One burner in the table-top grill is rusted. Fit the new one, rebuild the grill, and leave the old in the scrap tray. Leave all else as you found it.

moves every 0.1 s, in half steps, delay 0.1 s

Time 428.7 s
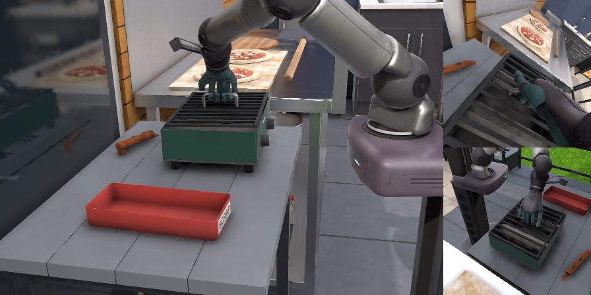C522 R488603568489599493519509598000t557599578i522553586m505553581r488551580l470556583e527521467

R498504499
R496500499501500496500
R493496497
R494494498503500499500
R497498497504500501500
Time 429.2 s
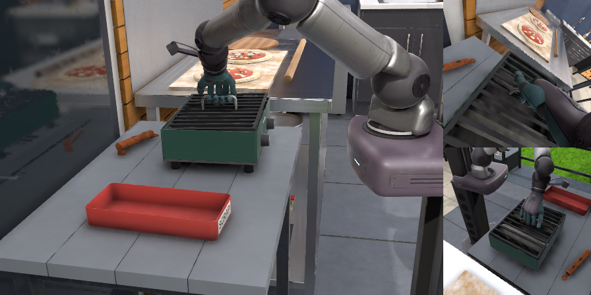C522 R487605567490599493520508598000t557599578i522553586m505553581r488551580l470556583e526523467

R501502498503500503500
R504506500503500503500
R506508502503500503500
R506506502
R505502504
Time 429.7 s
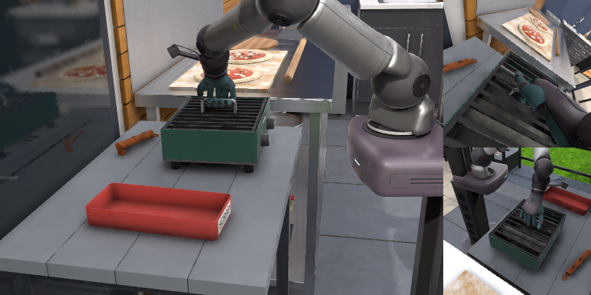C522 R487607567487599495520508598000t557599578i522553586m505553581r488551580l470556583e526523467

hold
R504500501
R504500501500500500500t501500501
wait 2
Rt501499500
R502506501499498502500
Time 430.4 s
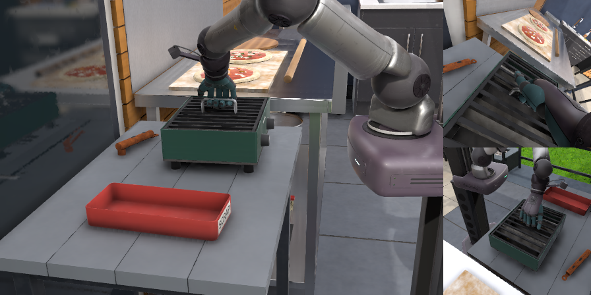C522 R487607567487599495520507598000t558599579i522553585m505553581r488551580l470555582e525523467

R503504499500492506500t502499500i500504505m500504508r500504507l500503502
R503502497498486510500t504498501i501512512m500512518r500511518l499508506
R503498497499486508500t505498501i501524518m500524525r499523523l499510506
R504492501500490506500i501519513m500526520r499523517l498509506
R505490508i500512506l499506504
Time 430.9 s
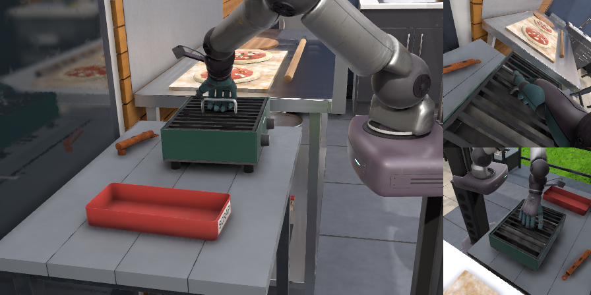C522 R487608567484598494513508599000t563596580i523570601m505569603r488566601l469564588e528519468

R507486516i500507502m500513506r499509503
R505468519m499509504
R504444517m500504502r500501500
R503430510m500501500
R502432505m500498499
